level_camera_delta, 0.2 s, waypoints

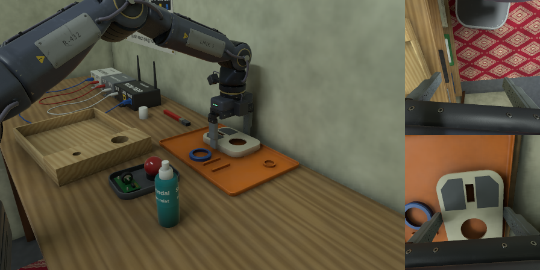R 74 391 832, 0 100 0, 78 0 62, 110. L -603 155 621, 0 100 0, -90 0 -44, 110. Base. Camera 419, 0 42 91, 100 1 0

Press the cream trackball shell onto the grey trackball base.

R500501500500500500479 L500500500500500500500 B500500500
